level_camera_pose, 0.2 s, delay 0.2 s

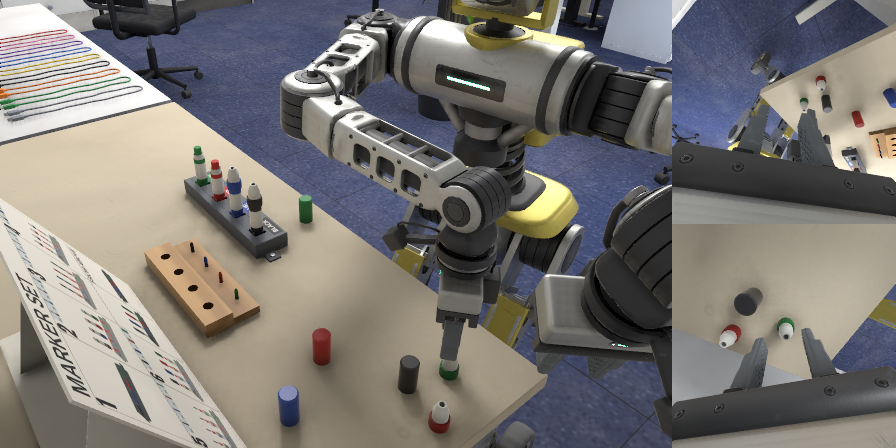R 152 529 506, 0 100 0, 21 0 98, 42. L 218 391 344, 4 92 38, -99 0 11, 35. Base. Camera 601, 0 57 82, 100 -1 0
R538632377500600500521500598042 L555598336504592538401500511035 B500500500

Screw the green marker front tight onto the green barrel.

R539637376
